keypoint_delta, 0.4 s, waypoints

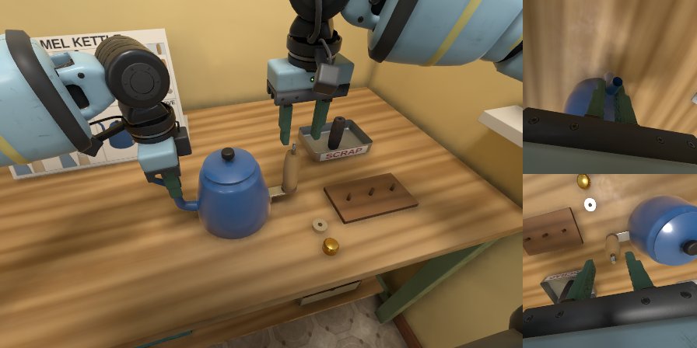R 67 246 343, 0 100 0, -96 0 -27, 46. L -158 330 297, 0 100 -1, -31 1 95, 14. Camera 1230, 0 71 71, 100 0 0

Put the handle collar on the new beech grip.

R545556442498501498498500499 L500500500501500496498500504
